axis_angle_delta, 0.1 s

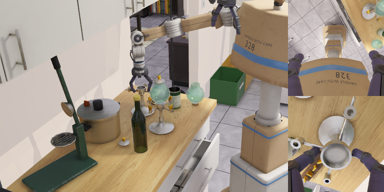R 396 -576 143, -1 0 -100, 81 -58 -1, 65, tips 0 -41 146, 0 41 147. L 281 -43 606, 0 0 -100, 0 -100 0, 126, tips 0 75 146, 0 -74 147. Base. Camera 1338 1062 1082, -45 -77 -46, -85 53 -6

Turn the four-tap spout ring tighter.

right position: 0.2 0.2 0.0; rotation: 0.00 -0.02 -1.00 26.5; gripper: 6.5; thumb: 0.0 -0.1 -0.1
left position: 0.0 0.1 0.0
base: 0.0 0.0 0.0
